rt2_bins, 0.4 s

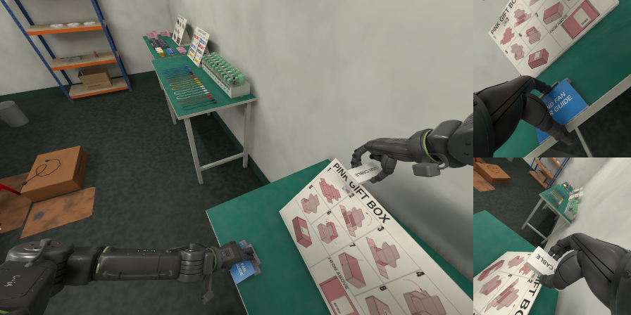R 423 -309 341, 0 0 -100, 92 38 0, 35, tips 13 15 105, 20 62 105, 5 62 105, -8 36 47, -18 35 43. L 313 -6 10, 9 -18 -98, -41 89 -20, 81, tips 13 9 104, 20 -85 106, 5 -87 106, -8 -33 55, -18 -33 50. Base. Camera 134 -1 682, 70 0 -71, 0 -100 0

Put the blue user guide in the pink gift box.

0 128 128 128 128 128 128 192 128 128 128 128 128 128 128 128 128 128 128 128 128 128 128 128 128 128 128 128 128 28 128 123 129 128 131 128 128 132 128 128 128 128 128 128 128 128 128 128
